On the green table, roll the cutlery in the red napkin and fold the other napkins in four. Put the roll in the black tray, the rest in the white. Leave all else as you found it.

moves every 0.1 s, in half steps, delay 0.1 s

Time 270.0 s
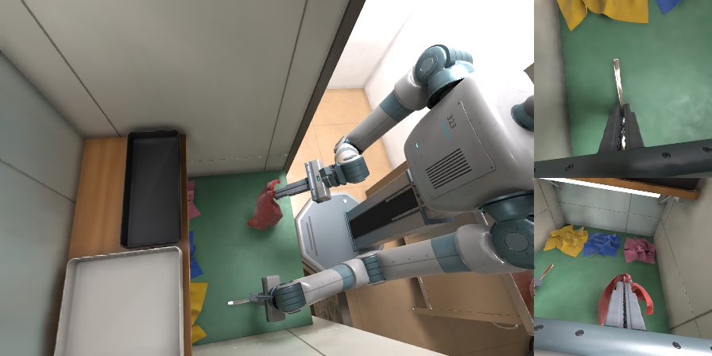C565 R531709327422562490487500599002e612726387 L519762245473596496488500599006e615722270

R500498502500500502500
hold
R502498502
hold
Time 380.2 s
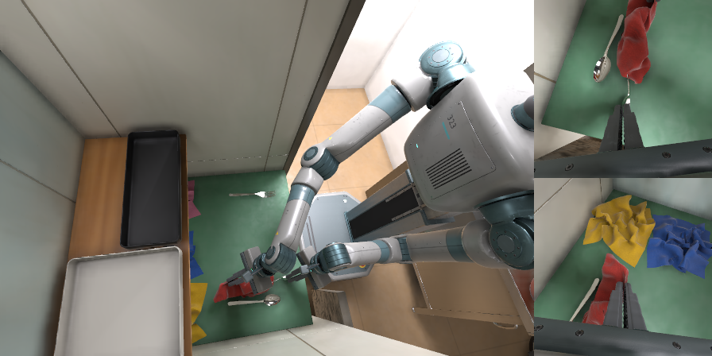C565 R494746260447583480464500593004e566689350 L550759263464591481454500589005e652729287

R493486506
R495488505
R495486505
R493486506
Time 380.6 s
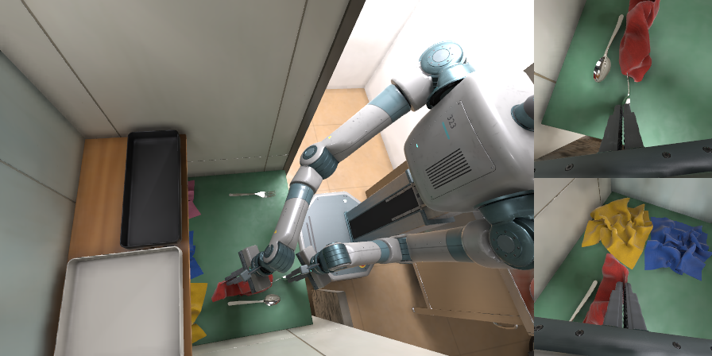C565 R493744260448583480464500593004e565688351 L550759263464591481454500589005e652729287

R493486504
R493488504
R495488505
R495486505
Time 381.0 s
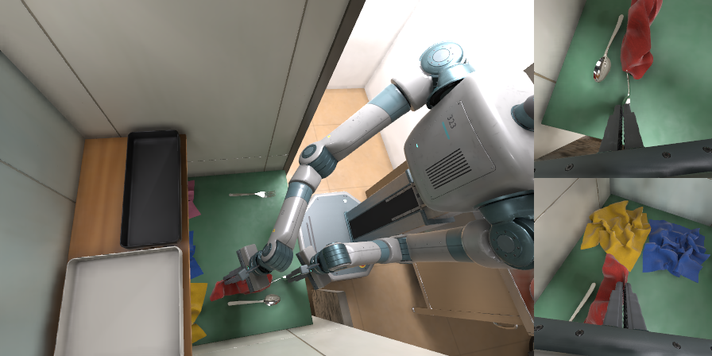C565 R492742261447583480464500593004e564687351 L550759263464591481454500589005e652729287

R493486506
R493488506
R493488506
R493488506
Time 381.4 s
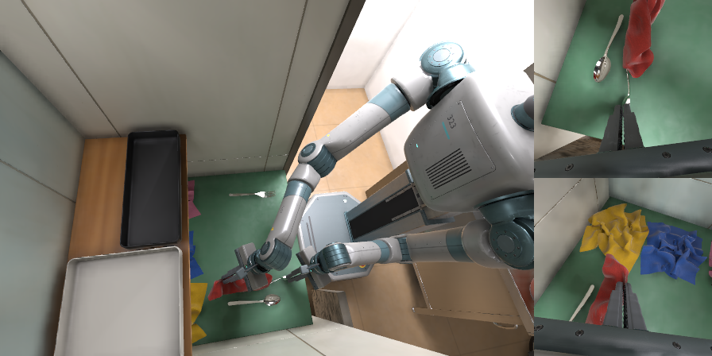C565 R490740262448583480464500593004e563686352 L550759263464591481454500589005e652729287

R493486506e489490504
R493488506e489490504
R493486506
R493488506
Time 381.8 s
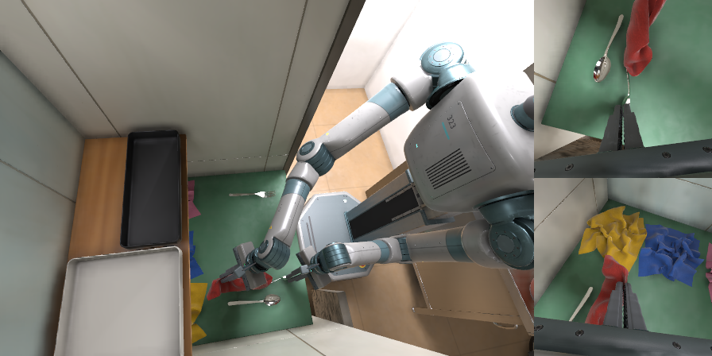C565 R489738262447583480464500593004e562685352 L550759263464591481454500589005e652729287

R495488505
R495488505
R493486506
R493486506
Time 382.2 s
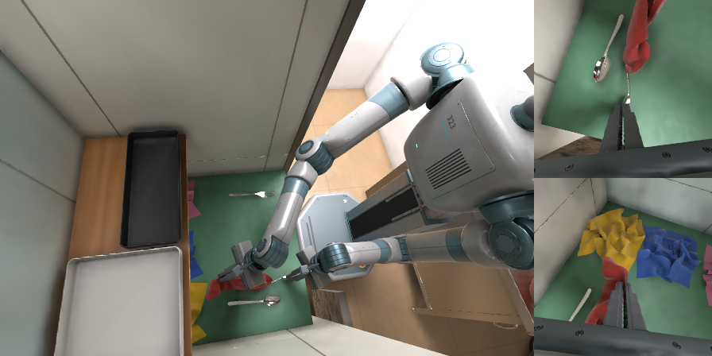C565 R487736263448583480464500593004e560684353 L550759263464591481454500589005e652729287

R493486506
R495488503
R496490503
R498494502
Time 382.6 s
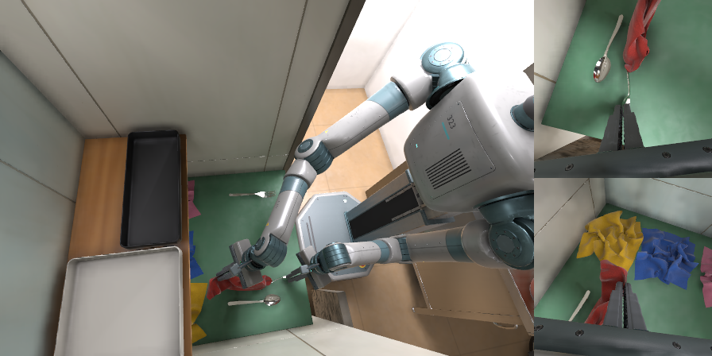C565 R486734263448583480464500593004e560683353 L550759263464591481455500589005e652729287

hold
hold
hold
hold
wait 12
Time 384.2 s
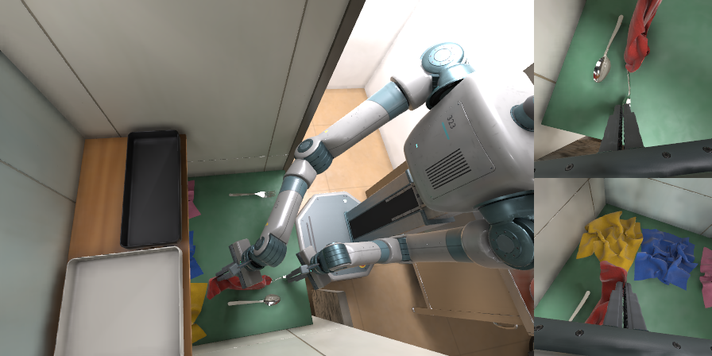C565 R486734263448583480464500593004e559683353 L549760263463591481455500589005e653729287

hold
hold
hold
hold
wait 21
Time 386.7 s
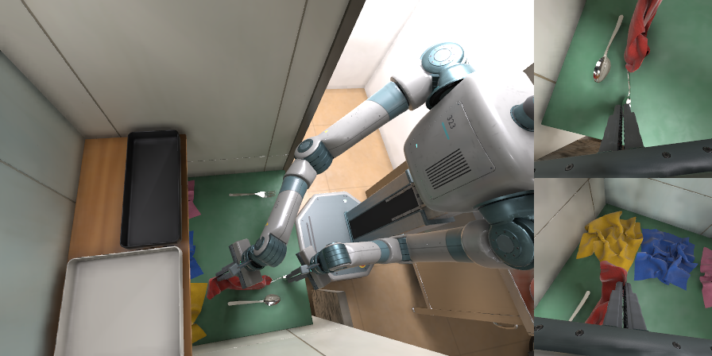C565 R486734263448583480464500593004e559683353 L549760263463591481455500589005e653729287

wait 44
L507502503
L511500504
L513500505
L515498505
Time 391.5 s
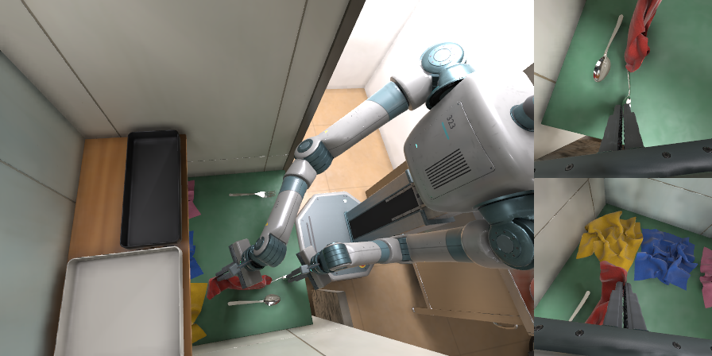C565 R486734263448583480464500593004e559683353 L550760263463591481455500589005e653729287

L515498505
L517498505
L517498505
L517500505
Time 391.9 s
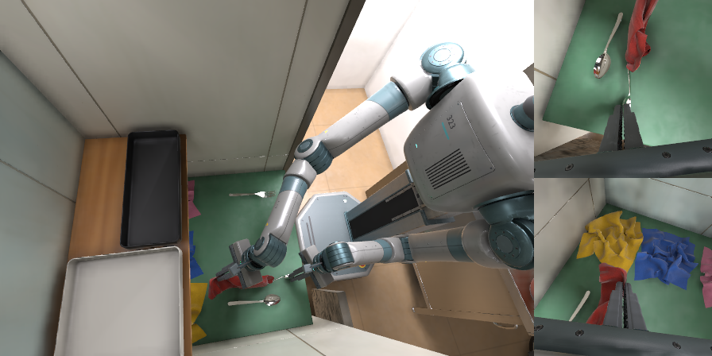C565 R486734263448583480464500593004e559683353 L552759263463591482455500589005e655729287

L517500505
L517498505
L515498505
L515498505
